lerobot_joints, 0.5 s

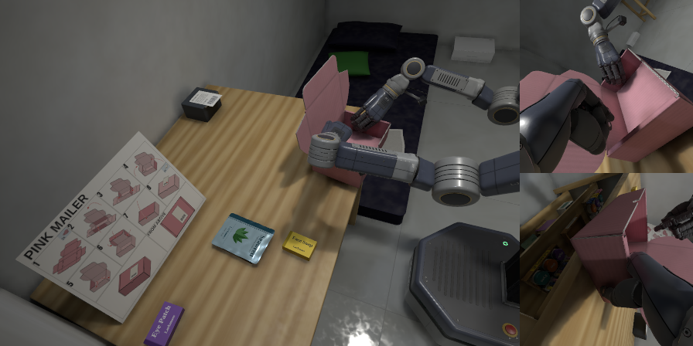R joints 17 20 -13 83 43 -69 -104, 575 -158 807, 60 -7 -79, 11 99 -1, 3, tips 15 50 122, 21 69 125, 3 68 123, -12 67 120, -27 68 109. L joints -2 55 13 44 47 -98 -109, 615 61 896, 25 -35 -90, 27 92 -28, 0, tips 21 -44 80, 18 -48 125, 6 -44 74, -10 -40 66, -22 -39 60. Torso joints 565. Base. Camera 474 750 1613, 34 -56 -76, -91 -38 -14
{"right_j1.pos": 16.9, "right_j2.pos": 20.2, "right_j3.pos": -12.8, "right_j4.pos": 82.9, "right_j5.pos": 42.8, "right_j6.pos": -69.0, "right_j7.pos": -104.0, "right_grip.pos": 3, "right_thumb_x.pos": 15.4, "right_thumb_y.pos": 50.2, "right_thumb_z.pos": 122.4, "right_index_x.pos": 20.7, "right_index_y.pos": 69.0, "right_index_z.pos": 124.5, "right_middle_x.pos": 3.3, "right_middle_y.pos": 67.9, "right_middle_z.pos": 123.4, "right_ring_x.pos": -12.4, "right_ring_y.pos": 67.1, "right_ring_z.pos": 120.3, "right_little_x.pos": -27.0, "right_little_y.pos": 68.1, "right_little_z.pos": 109.5, "left_j1.pos": -2.1, "left_j2.pos": 54.8, "left_j3.pos": 12.8, "left_j4.pos": 43.7, "left_j5.pos": 46.6, "left_j6.pos": -97.6, "left_j7.pos": -108.8, "left_grip.pos": 0, "left_thumb_x.pos": 21.4, "left_thumb_y.pos": -44.2, "left_thumb_z.pos": 80.3, "left_index_x.pos": 17.6, "left_index_y.pos": -47.9, "left_index_z.pos": 124.6, "left_middle_x.pos": 6.1, "left_middle_y.pos": -43.7, "left_middle_z.pos": 73.9, "left_ring_x.pos": -9.9, "left_ring_y.pos": -39.8, "left_ring_z.pos": 66.4, "left_little_x.pos": -22.1, "left_little_y.pos": -39.2, "left_little_z.pos": 59.9, "t1.pos": 565.3, "forward.pos": 0.0, "left.pos": 0.0, "turn_left.pos": 0.0}

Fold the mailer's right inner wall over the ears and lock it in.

{"right_j1.pos": 17.0, "right_j2.pos": 19.3, "right_j3.pos": -12.9, "right_j4.pos": 82.5, "right_j5.pos": 42.7, "right_j6.pos": -67.6, "right_j7.pos": -105.5, "right_grip.pos": 0, "right_thumb_x.pos": 17.8, "right_thumb_y.pos": 75.7, "right_thumb_z.pos": 108.1, "right_index_x.pos": 20.9, "right_index_y.pos": 53.7, "right_index_z.pos": 120.4, "right_middle_x.pos": 4.1, "right_middle_y.pos": 55.4, "right_middle_z.pos": 117.6, "right_ring_x.pos": -11.6, "right_ring_y.pos": 63.2, "right_ring_z.pos": 119.3, "right_little_x.pos": -27.0, "right_little_y.pos": 67.9, "right_little_z.pos": 109.5, "left_j1.pos": 1.3, "left_j2.pos": 56.1, "left_j3.pos": 12.7, "left_j4.pos": 41.2, "left_j5.pos": 46.4, "left_j6.pos": -99.4, "left_j7.pos": -111.3, "left_grip.pos": 0, "left_thumb_x.pos": 21.4, "left_thumb_y.pos": -44.9, "left_thumb_z.pos": 80.9, "left_index_x.pos": 17.3, "left_index_y.pos": -48.1, "left_index_z.pos": 124.3, "left_middle_x.pos": 6.0, "left_middle_y.pos": -43.7, "left_middle_z.pos": 73.8, "left_ring_x.pos": -9.9, "left_ring_y.pos": -39.8, "left_ring_z.pos": 66.3, "left_little_x.pos": -22.1, "left_little_y.pos": -39.3, "left_little_z.pos": 59.9, "t1.pos": 564.9, "forward.pos": 0.0, "left.pos": 0.0, "turn_left.pos": 0.0}
